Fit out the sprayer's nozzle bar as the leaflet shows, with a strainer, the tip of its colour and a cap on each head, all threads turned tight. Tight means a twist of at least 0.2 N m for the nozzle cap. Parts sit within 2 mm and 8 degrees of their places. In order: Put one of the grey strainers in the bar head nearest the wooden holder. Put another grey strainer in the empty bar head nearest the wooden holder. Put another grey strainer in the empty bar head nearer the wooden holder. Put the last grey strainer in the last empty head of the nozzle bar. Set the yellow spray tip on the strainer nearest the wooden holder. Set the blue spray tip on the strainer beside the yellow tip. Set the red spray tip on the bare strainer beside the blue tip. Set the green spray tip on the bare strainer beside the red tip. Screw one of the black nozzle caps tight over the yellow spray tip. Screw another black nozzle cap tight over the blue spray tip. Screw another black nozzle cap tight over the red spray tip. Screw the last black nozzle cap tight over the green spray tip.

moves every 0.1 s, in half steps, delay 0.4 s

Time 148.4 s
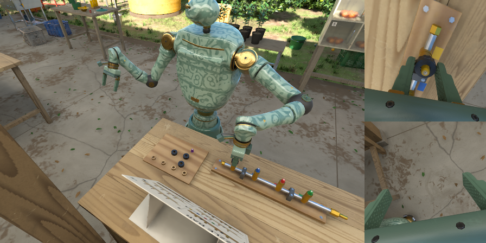C542 R381664515471588462420500561110e446668544 L561674376500600500542500591031e625619409

L500500500500510500500
hold
hold
L501498501500502500514
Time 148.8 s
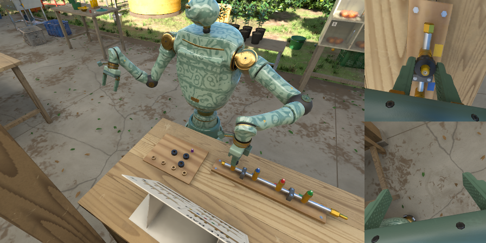C542 R381664515471588462420500561110e446668544 L561674376500600500559500581030e625619409

hold
hold
L500500500
L500496500
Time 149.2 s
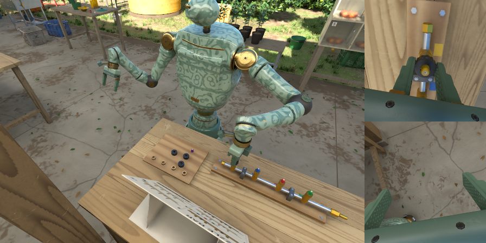C542 R381664515471588462420500561110e446668544 L561674376500600500562500579030e625619409

L500478500500492500500
L494458503500484500500
L472448511500474500500
L444450523500466500500
L418466534500464500500
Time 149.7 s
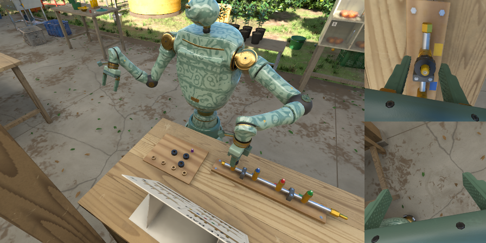C542 R381664515471588462420500561110e446668544 L561674376500600500562499578044e625619409

L404484540500464500500
L400496541500462500500
L400498541500462500500
L401500543500462500500e407512478
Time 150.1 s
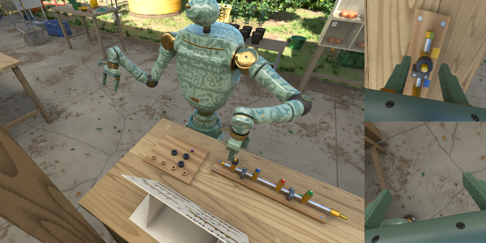C542 R381664515471588462420500561110e446668544 L555664379500600500547500588044e621617406

L401502543500462500500e407512483
L401514543500462503500
L404526540500462503500
L410542537501462501500
